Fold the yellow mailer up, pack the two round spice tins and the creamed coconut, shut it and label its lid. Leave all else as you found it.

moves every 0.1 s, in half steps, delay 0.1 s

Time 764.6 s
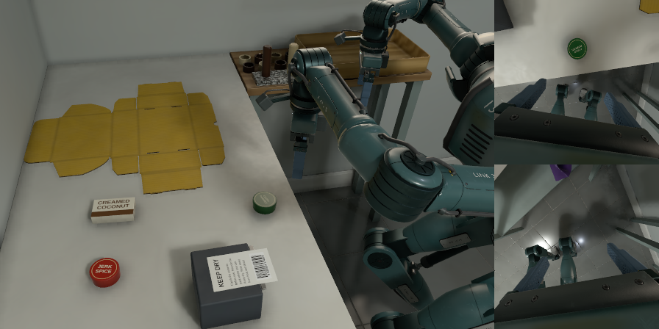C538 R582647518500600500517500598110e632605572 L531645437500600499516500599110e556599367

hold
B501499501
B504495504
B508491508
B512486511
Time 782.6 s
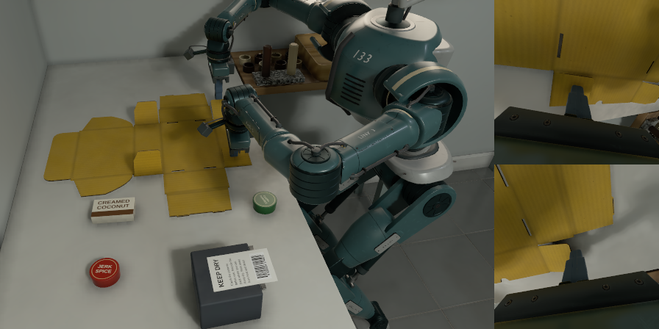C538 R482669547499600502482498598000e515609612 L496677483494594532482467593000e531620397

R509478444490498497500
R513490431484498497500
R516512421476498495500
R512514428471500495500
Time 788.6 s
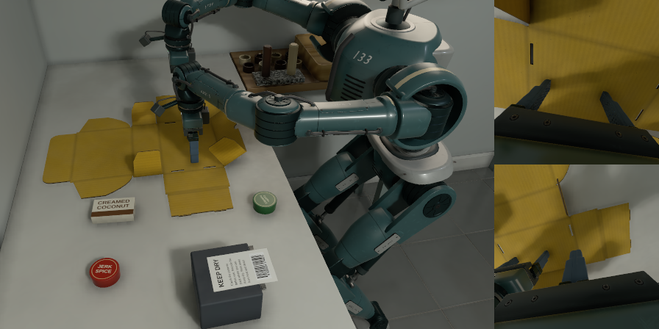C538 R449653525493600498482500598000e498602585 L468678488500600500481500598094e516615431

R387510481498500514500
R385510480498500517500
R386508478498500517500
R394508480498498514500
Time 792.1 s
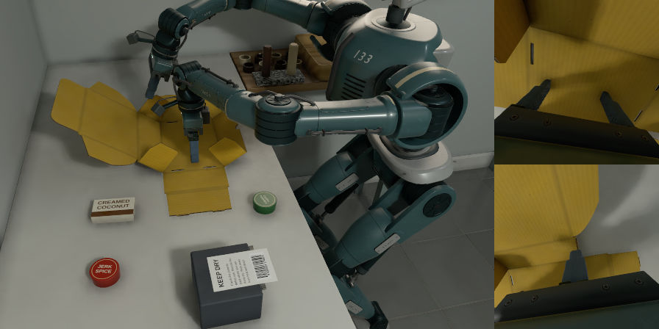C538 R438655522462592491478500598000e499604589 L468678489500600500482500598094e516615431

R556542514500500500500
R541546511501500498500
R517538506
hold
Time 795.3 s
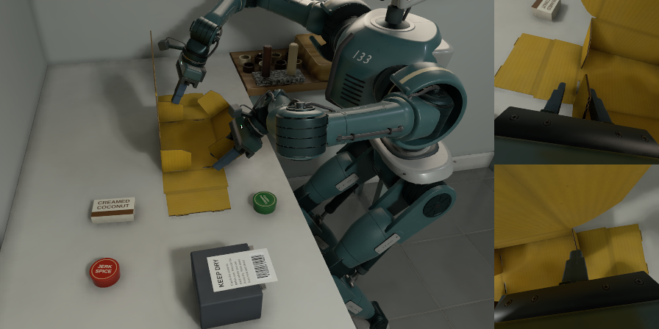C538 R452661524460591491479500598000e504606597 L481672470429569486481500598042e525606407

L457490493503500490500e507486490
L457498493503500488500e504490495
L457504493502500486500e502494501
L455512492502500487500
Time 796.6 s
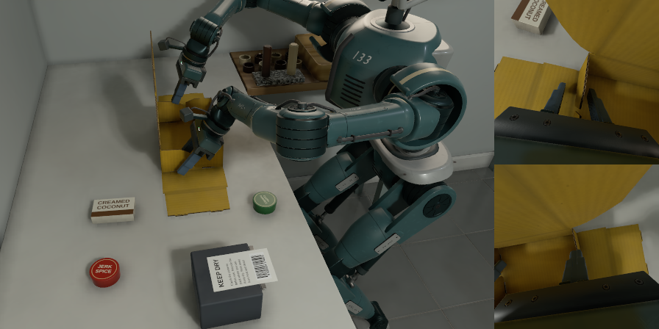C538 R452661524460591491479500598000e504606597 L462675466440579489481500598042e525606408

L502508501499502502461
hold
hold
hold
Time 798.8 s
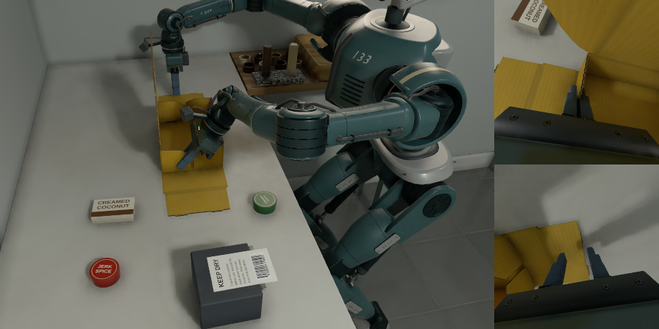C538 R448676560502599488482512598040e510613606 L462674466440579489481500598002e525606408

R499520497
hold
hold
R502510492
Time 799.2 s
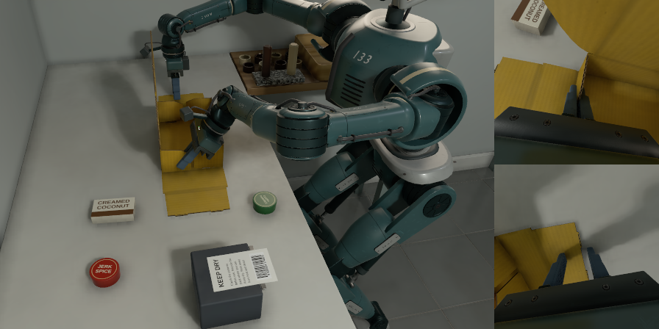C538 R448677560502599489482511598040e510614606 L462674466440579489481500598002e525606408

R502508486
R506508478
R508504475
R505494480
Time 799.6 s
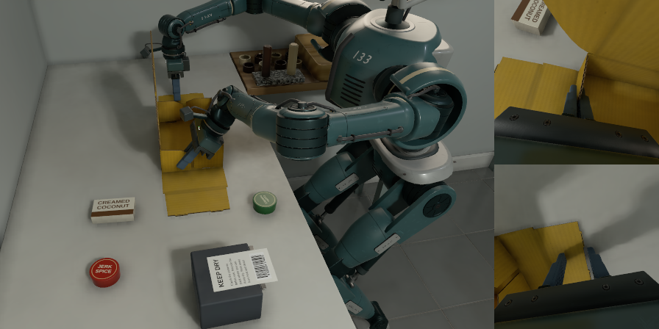C538 R449677558502599490482511598040e509614606 L462674466440579489481500598002e525606408

R502480487495500497500e502490501
R501466485487500498500e505486504
R502462481481500498500
R504462478479498497500 L502514501
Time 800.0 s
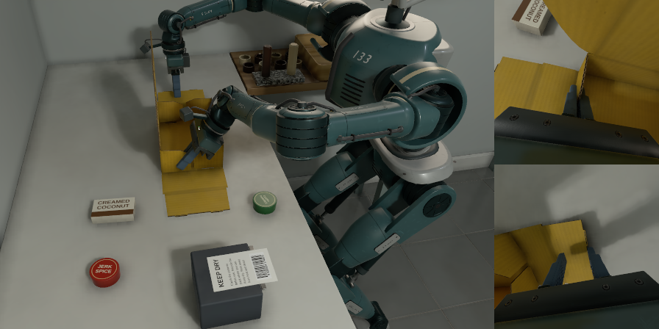C538 R450671557503598483482517597041e510612607 L462674466440579488481500598002e525606408

R504460473478498496500
R505462467478500496500
R504470469480500495500
R498486499487500496500
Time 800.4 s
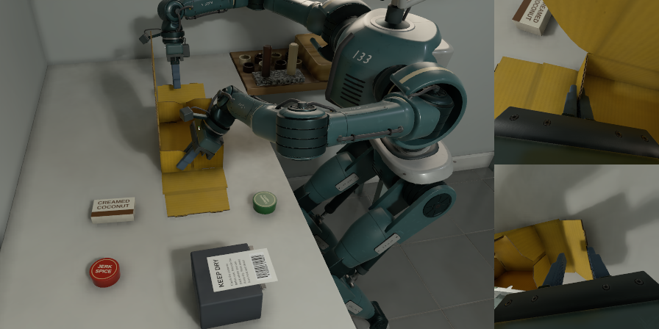C538 R450663552505595469483531594041e511611608 L462674466440579488481500598002e525606408

R491504531
R490526544
R492544536
R495556520
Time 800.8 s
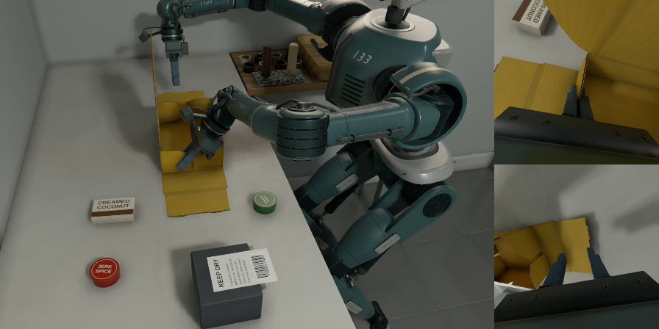C538 R449668560506594467483534593040e513614610 L462674466440579488481500598002e525606408

R497556507
R499536502
R499512497
R502504486
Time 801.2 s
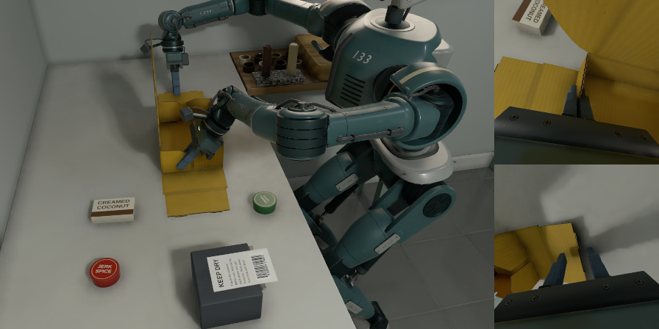C538 R449675561506594467483534593040e513616610 L462674466440579488481500598002e525606408

R504500473496500498500
R503488475484498497500e499498502
R500472487470500494500e507500508
R502468487463500493500
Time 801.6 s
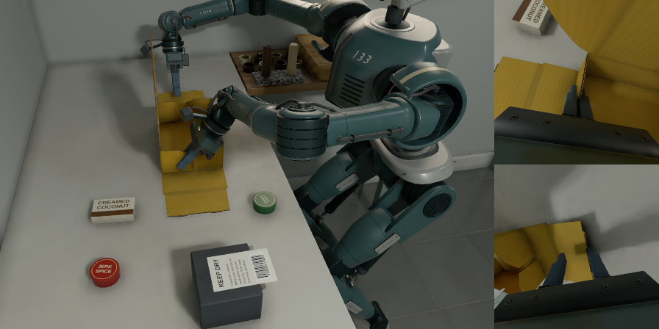C538 R449672557508590456484545588040e513616610 L462674466440579488481500598002e525606408

R502476481465500494500
R503488475471500495500
R505498471478500494500e501530498
R503502479488500497500
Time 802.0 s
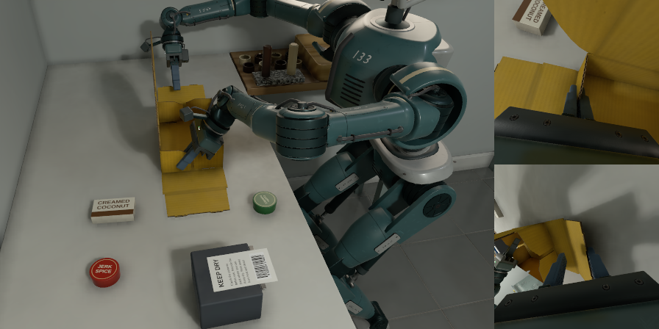C538 R450669552511578438486563576040e514621611 L462674466440579488481500598002e525606408

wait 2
L501514503500502500500
hold
R498502499500500500460
hold
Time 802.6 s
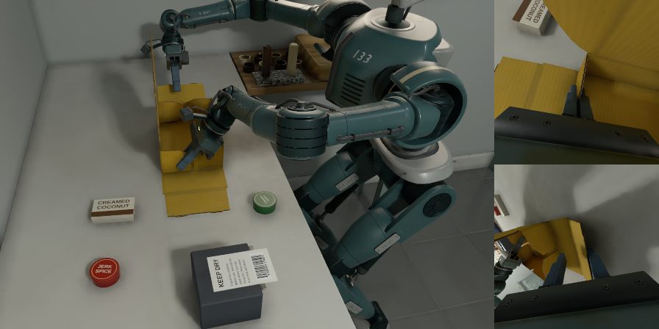C538 R450669552512577437486564575038e514622611 L462674466440579488481500598002e525606408

hold
hold
hold
hold
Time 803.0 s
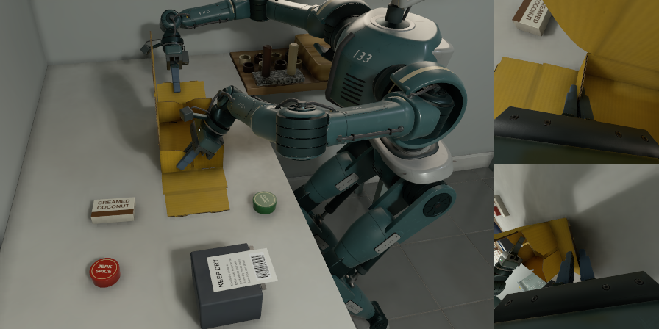C538 R450669551512576437486564575004e514622611 L462674466440579488481500598002e525606408

hold
hold
R499498502504500500500
R501478494514500502500
R503458484527500504500
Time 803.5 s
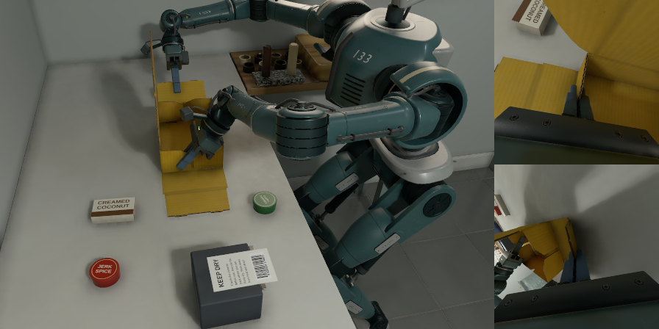C538 R451668551511578438486563576002e514620611 L462674466440579488481500598002e525606408

R504448473532500507500
R505450467530498506500
R507454459528498507500
R509458453529498505500
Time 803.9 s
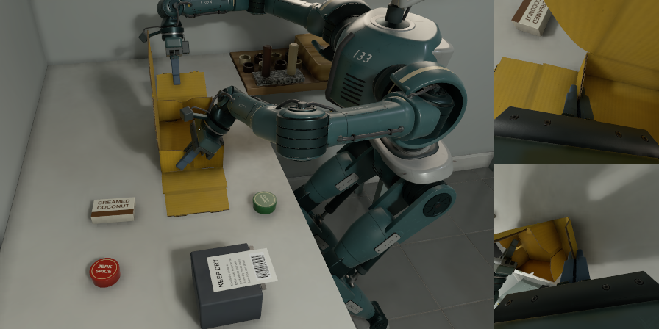C538 R451657546508591459484542589002e510613606 L462674466439578489481499598003e525606408

R509464449530498506500
R511472445530498506500
R510480443529498505500
R509484444526498506500
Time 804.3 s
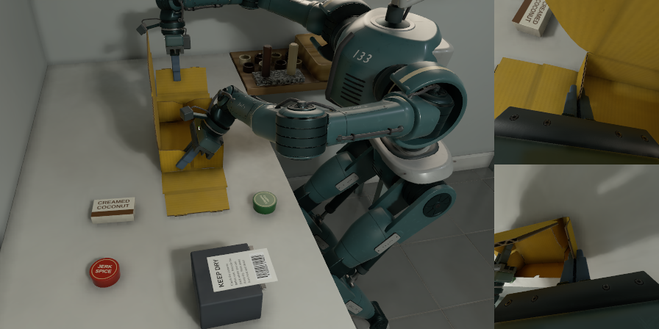C538 R454650535504598481483519597002e503606596 L462674466439578488481500598002e525606408

R507494463516498503500
Re495488487
hold
hold
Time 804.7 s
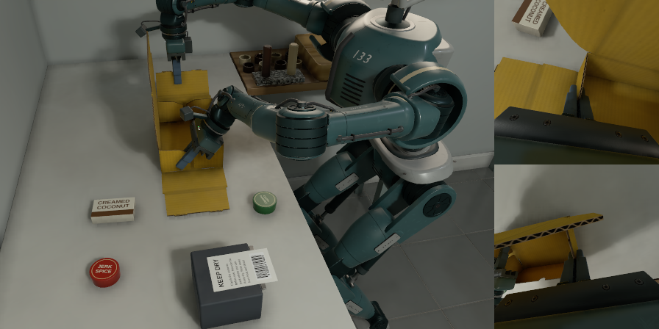C538 R455648529502600492482508598002e500603591 L462674466439578488481500598002e525606408

R499498506500498500540
R498496519496500500540
R495490547483500498540
R496488573470502494540
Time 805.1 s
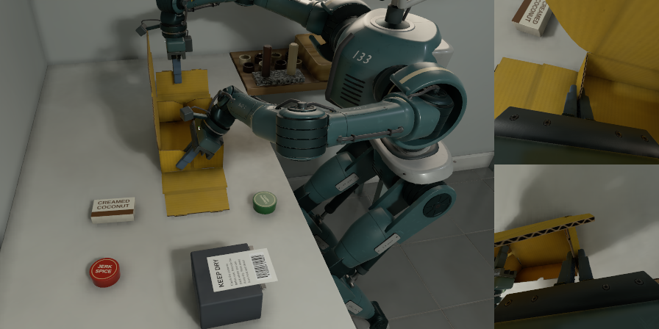C538 R455647532502599489482511598017e503604596 L462674466439578489481500598002e525606408

R500494578467508491533
R502504570470516488500
R504510562474522485500
R504514562474522485500
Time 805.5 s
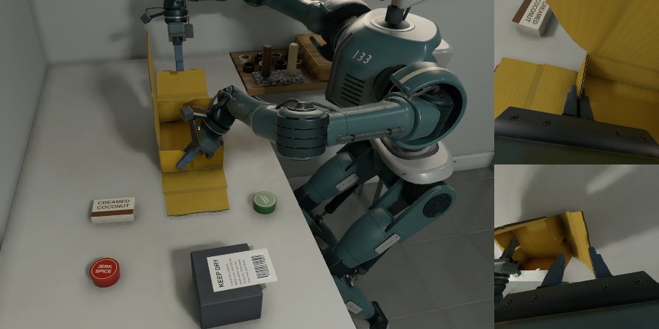C538 R455646549506594466492534594053e513609609 L462674466439578488481500598002e525606408

R504528562473518487500
R505544563470512488500
R506564552468508489500
R508576530468506489500
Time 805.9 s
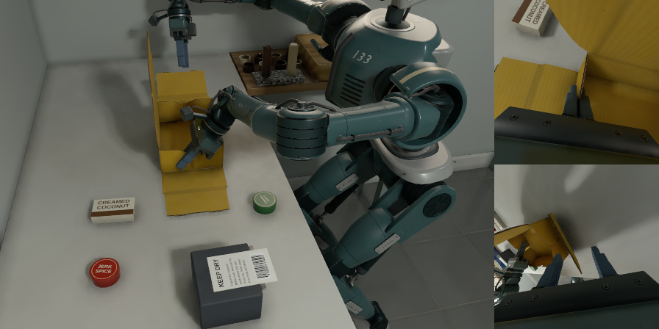C538 R456654562510583445507554584055e521616618 L462674466439578488481500598002e525606408

R512568488472502493500
R513550451477498498500e498514499
R510516434484490506500e490502493
R506486432493484514500e487502489
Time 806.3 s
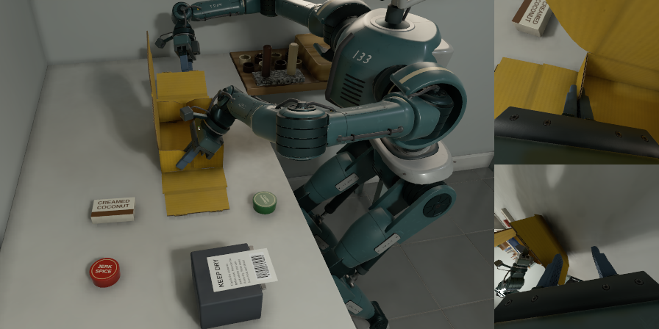C538 R459667558513570430509570571055e522620618 L462674466439578488481500598002e525606408

R504484431496482518500e484502488
R503496428496482518500
R503500428498488513500
R504500431498492508500
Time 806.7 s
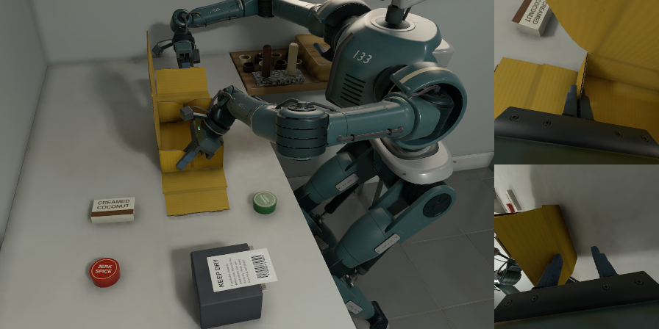C538 R460664542513569429491572569055e518621615 L462674466439578488481500598002e525606408

R506496436
R506490441502500501500
R504488442506504505500
R506494436511506510500
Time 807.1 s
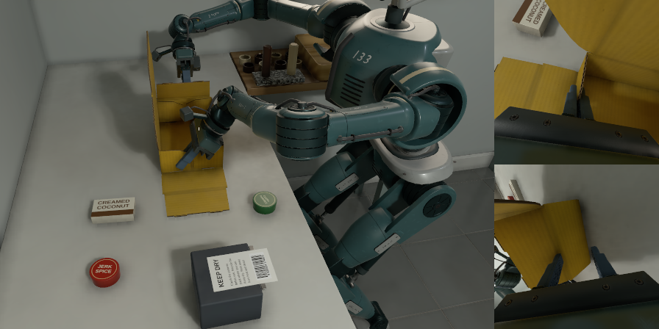C538 R461662530512570430488571569053e514620611 L461674465439578487479500598003e525606407

R505506444518508513500 L506516514501506498504
R499512455523510518500e480476481 L508516524503508499504
R494514462525512521500 L509516531
R492516465526512524500 L510516534507516499504
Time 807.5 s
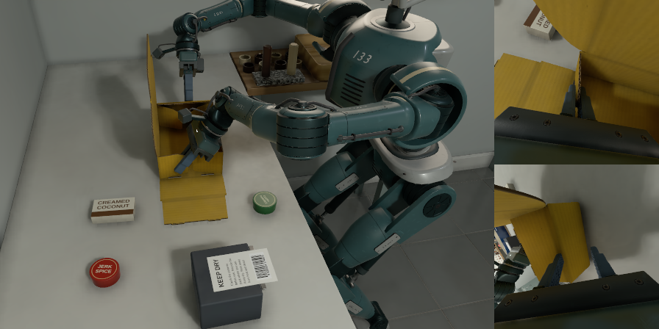C538 R461661523500580440484559579054e512616609 L461674464440578484477502597004e525606408

R490520489529512523500 L506516512503508499504
R489518499530512521500
R489520499532510522500
R489524499532506522500
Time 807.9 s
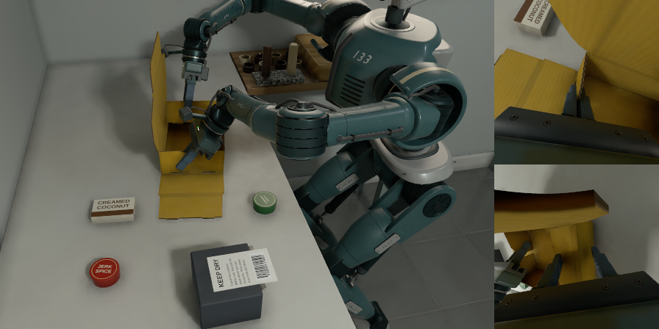C538 R460665519481589459483538591055e508612604 L462674465440579487480501598003e525606408

R487528498530504521500 L503514504502502501504
R487530500530504521500
R486536502533502518500
R486538502532502516500
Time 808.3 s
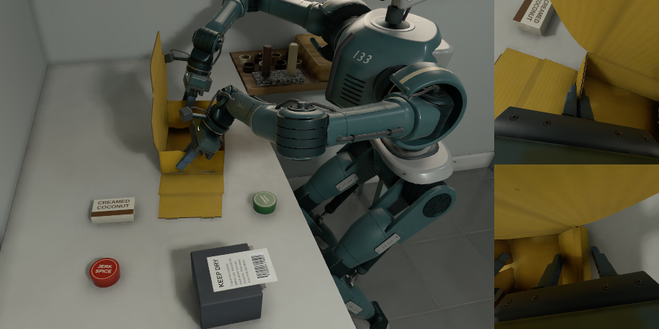C538 R457670519465592481482513597055e503610597 L462674466440579488480500598003e525606408

R490526502520502510500
R496510503507500503500
hold
hold
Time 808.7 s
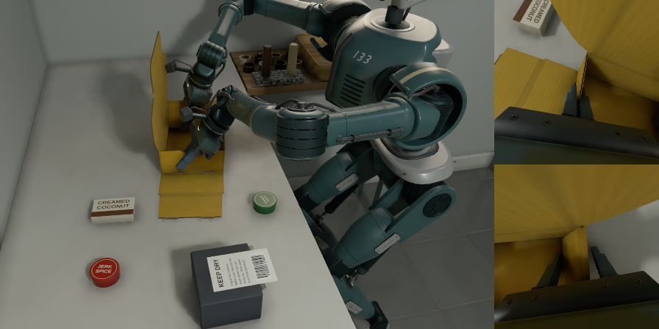C538 R456674519460591493482500598055e500610593 L462674466440579488480500598003e525606408

R515502510500514500460
R532502517500526500460e503492504
R524500518500520500460
R506500514501508498460 L503514499499500502500
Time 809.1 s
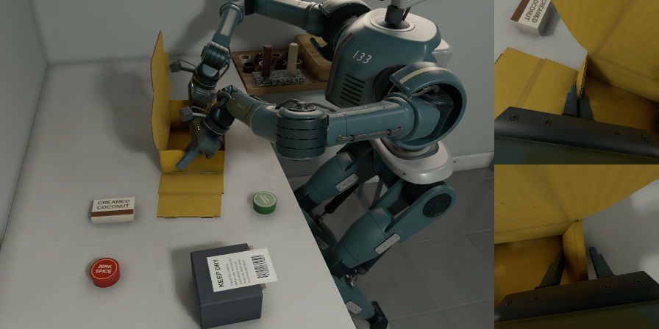C538 R460675521459591497494500600039e501609594 L462674466440579489482499598003e525606408

R499500511499502497465
R497502510498500499500
R499502502497498501500
hold
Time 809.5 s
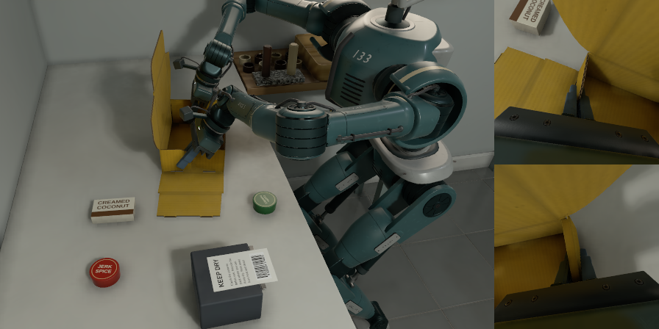C538 R460674523460591497496502600011e502609595 L462674467440579489482500598003e525606408

R500500496496496500500
hold
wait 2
R502510496497496507507
R503518499497498516500
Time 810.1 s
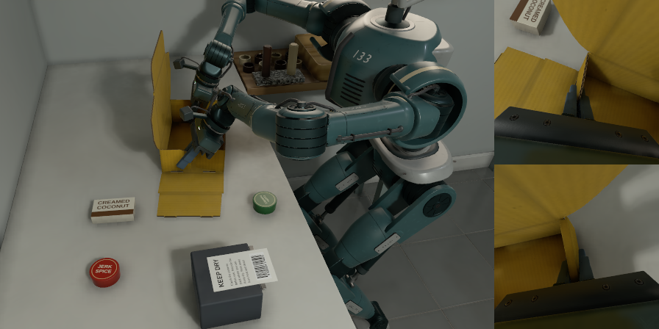C538 R460674523459591498498501600009e502609595 L462674467440579489482500598003e525606408

R504528502499500521500
R505534503500500518507
R507536503502500514500
hold
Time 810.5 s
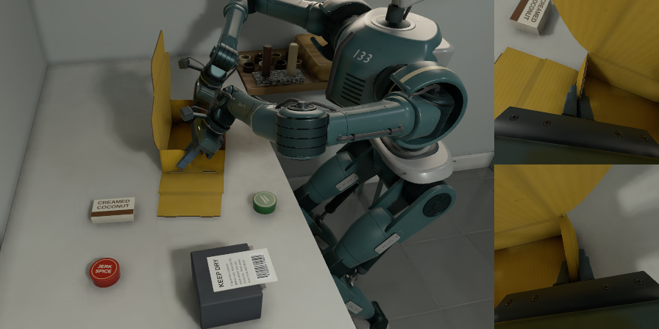C538 R460674523451587498499501600010e502610595 L462674467440579489482500598003e525606408

hold
R507526503503498508504 L499508497500500500537
R508518502 L500494500
R505516503 L508454502e509468495
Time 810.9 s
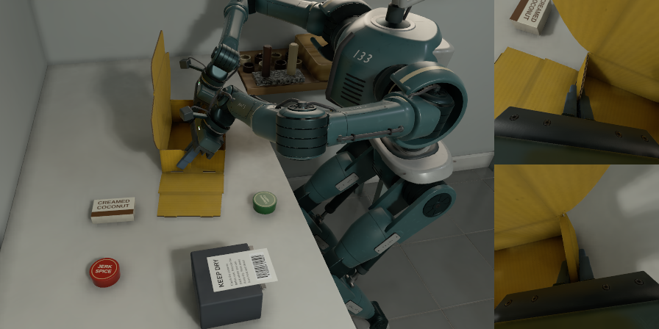C538 R460674523450587499499501600010e502610596 L462674466441580489482500598011e525606408

L518416500500500500500e518448486
R501516503500500509504 L521414484501504494500e530450470
L518436467502510486500
L514466447507514477500
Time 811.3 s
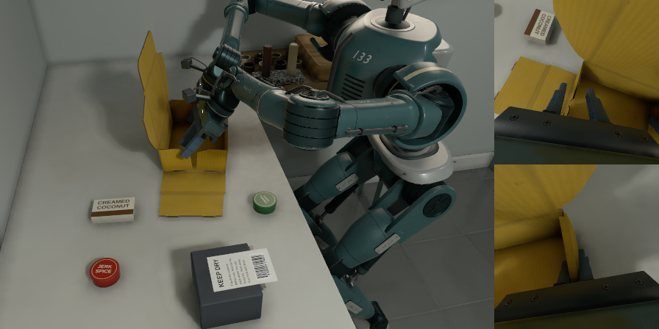C538 R461674523450586499498500600009e502610595 L466659464443582491484500599040e531596402

L510488434508518470500
L508502428507518468500
L507514430507514468500
L504530431508510466500e516520477
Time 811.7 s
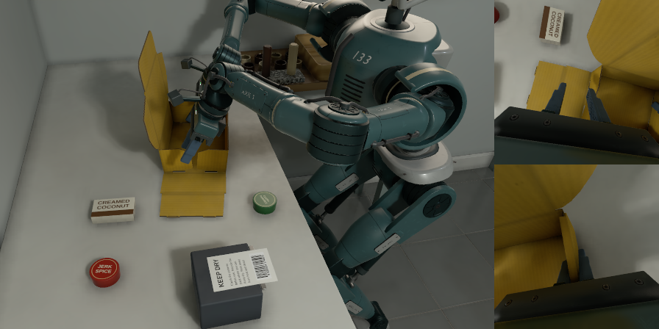C538 R461674523450586499497500600009e502610595 L468656449462592502496496600040e539599391

L502544432508506464500e503524488
L501550434508504464500
L501552438508504464500
L498556453507502472500
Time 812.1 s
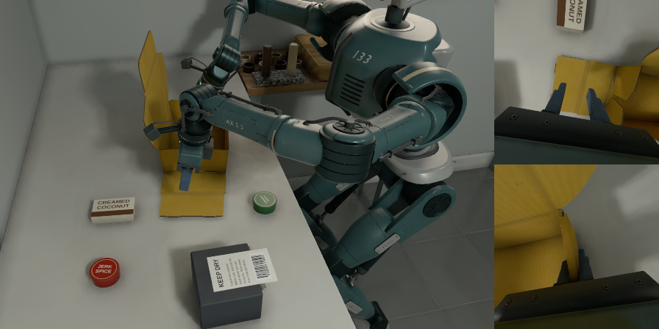C538 R461674523450586499498500600009e502610595 L469665435488599510498490599040e539605389

L498560472502502483500
L499554488500500491500
L499540497
L500522500
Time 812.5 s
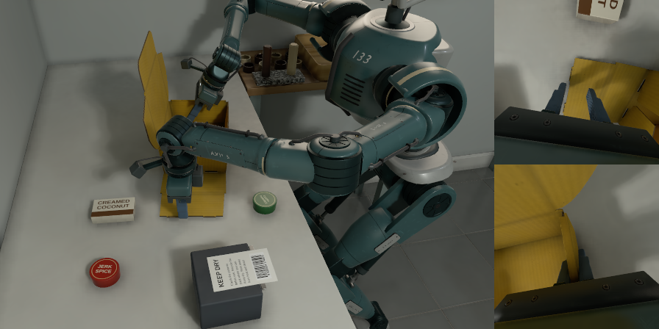C538 R461674523450586499498500600009e502610595 L469677429501599513497487599040e536611391

hold
hold
L501504507
L506504512
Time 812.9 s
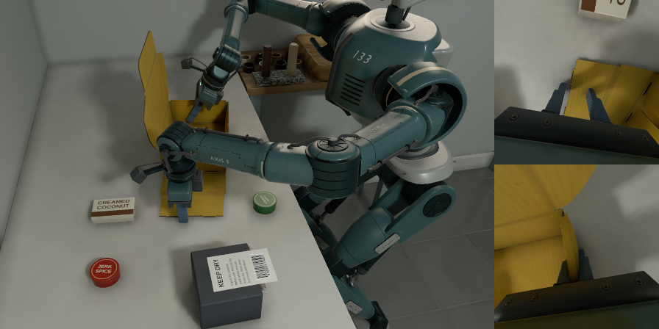C538 R461674523450586499498500600009e502610595 L469678429500599512497488599040e536611391

L507504517e499490502
L507500517e499490502
L506490514
L504476511
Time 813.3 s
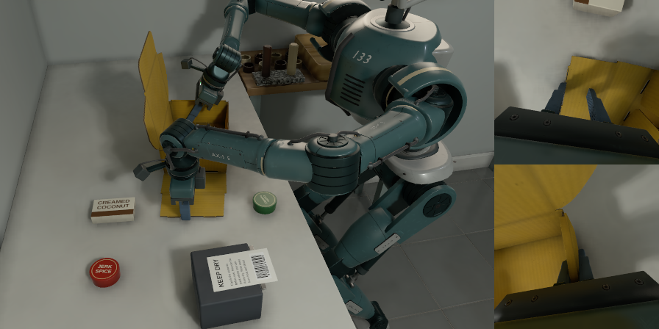C538 R461674523450587498497500600009e502610596 L470678431500599512497488599040e536610391

L500464513511500501500
L499460520519500502500
L499460524521500501500
L499462529522500500500
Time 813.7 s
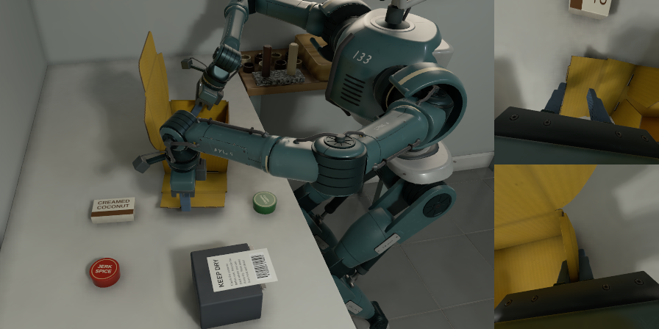C538 R461674523450587499497500600009e502610596 L470669433499598521497479598041e538609389

L500464533522502500500
L499470529522502500500
L500486496
L500502462
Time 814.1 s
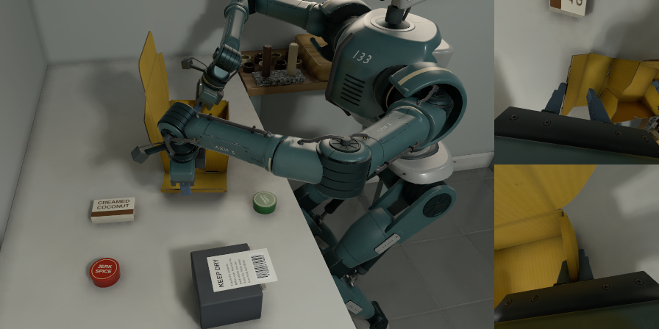C538 R461674523450586499498500600009e502610596 L470664436499594533497467594040e540609388

L499524455
L500544462e510516489
L500556478e508518493
L499556493e504520497
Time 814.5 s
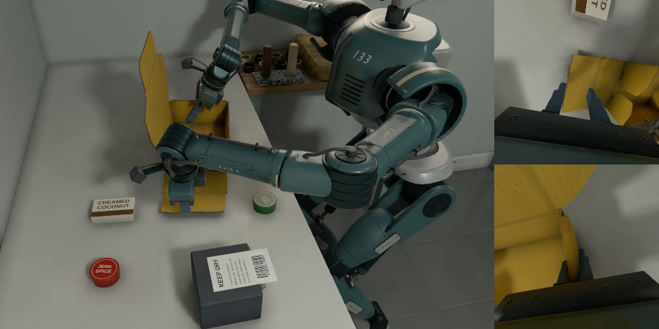C538 R461674523450586499497500600009e502610596 L471672428499594534497466594040e542613385

L498536499
L499512502
L498500514
L497498525503500499500
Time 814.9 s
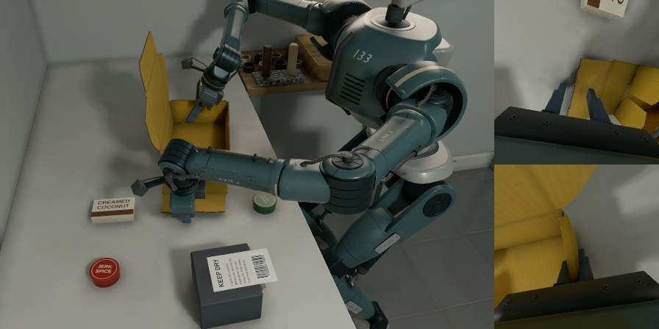C538 R461674523450586499497500600009e502610595 L471676429499594534497466594040e541615386

L499484521515500501500
L498470513530500501500
L499470511538500500500
L499476515535500501500
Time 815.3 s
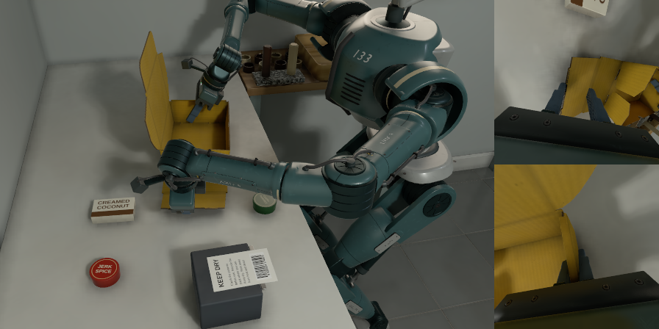C538 R461674523450586499497500600009e502610596 L471671433499586551497449586040e543618384

L499488524529500501500
L498500528520500501500
L499504521511500501500
hold
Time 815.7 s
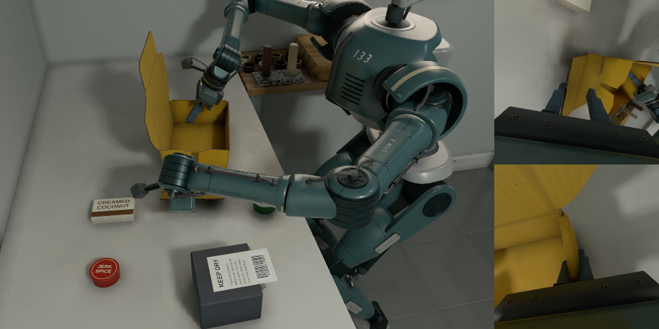C538 R461674523450586499497500600009e502610596 L470670438498577564498436577040e544621384

hold
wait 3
L498502499
hold
hold
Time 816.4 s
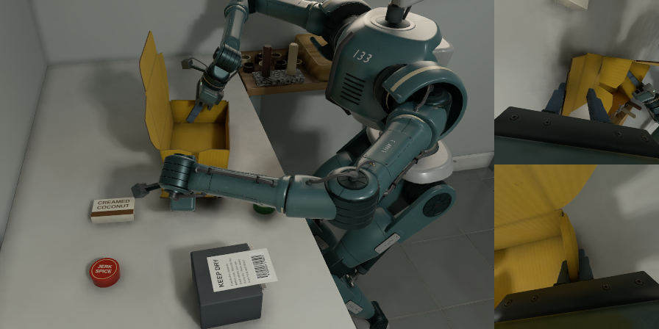C538 R461674523450586499497500600009e502610596 L470670438498577564498436577040e544621384

L497502501
hold
L498502499500500500460
hold
hold
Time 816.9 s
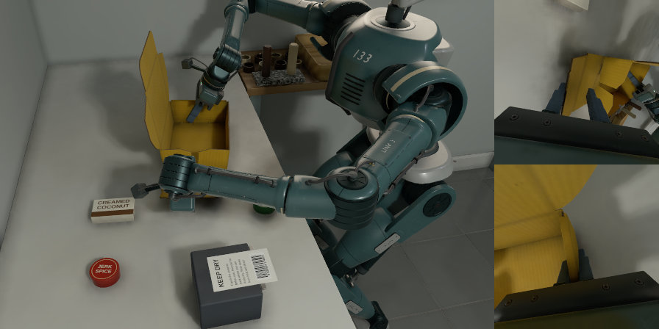C538 R461674523450586499498500600009e502610596 L470670437498577564498436577030e544622384

L499500502
hold
hold
hold
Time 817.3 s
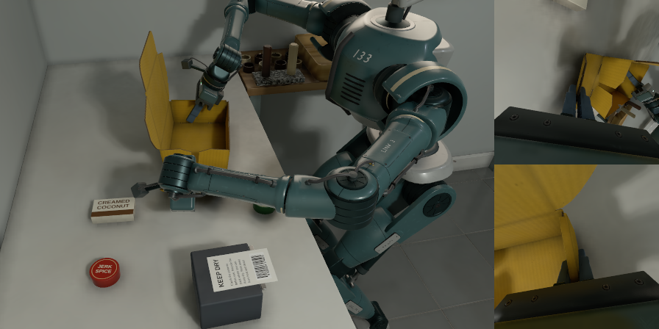C538 R461674523450586499497500600009e502610595 L470670439498576565498435576002e544622384

hold
L498498495496500500500
L502480501485500499500
Re500510500 L504458511471500499500e490446506
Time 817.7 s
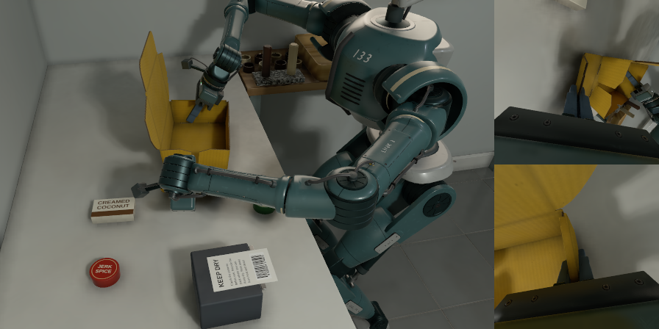C538 R461674523450586499497500600009e502610596 L470669439498577564497436577002e544620384

L503448521465500499500
R498516504501502507500 L501450530465502499500
L500454536468502498500
L500458542470502499500
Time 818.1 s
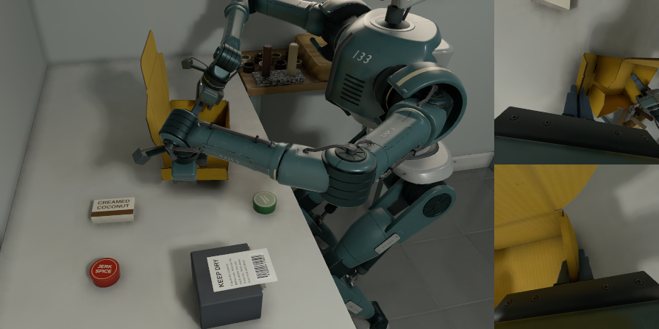C538 R461674523450586497497501600009e502610596 L471658444498591542496458591002e539607389

L499466548470504499500
R497516505 L498472555470504499500
L498478559470502499500e464456565
L499484557472502498500e467460568
